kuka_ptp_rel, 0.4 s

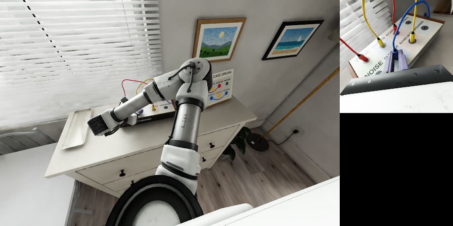R joints 37 114 -103 134 -124 109 -45, 699 29 74, 67 -57 -48, -64 -77 1, 13. Torso joints 673. Base. Head -15 47. Camera 248 -20 505, 66 -17 -73, -25 -97 0

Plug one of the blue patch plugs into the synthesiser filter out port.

PTP_REL {A1 -0.17, A2 -0.13, A3 -0.39, A4 0.07, A5 -0.01, A6 0.21, A7 0.17}
GRIP(28.5)
